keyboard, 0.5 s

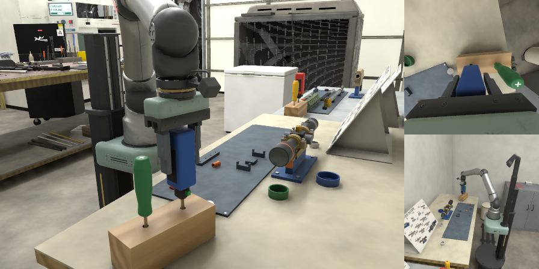R -42 219 545, 1 100 0, -72 0 -69, 56. Base. Camera 378, 0 30 96, 100 2 0

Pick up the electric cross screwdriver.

> x54
